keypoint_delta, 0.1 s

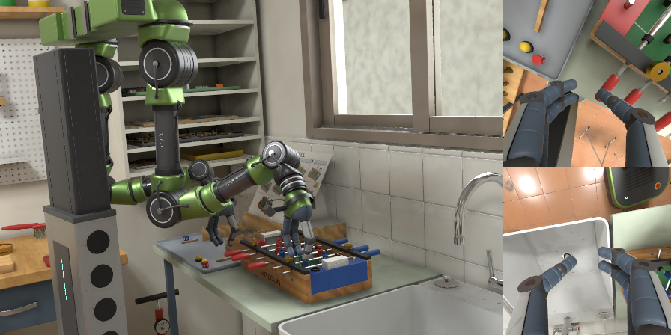R 90 391 1311, 0 100 0, -40 0 91, 31, tips 0 -24 145, 12 24 146, -12 24 146. L -121 473 1774, 1 100 -2, 80 -2 -59, 29, tips 0 23 145, 12 -23 147, -12 -22 147. Base. Camera 589, -1 13 99, 100 7 0

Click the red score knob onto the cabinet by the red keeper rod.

R500500500502500496498500504t500500500i500500500m500499500 L458517547500501512499500493t500500500i500500500m500500500 B500500500
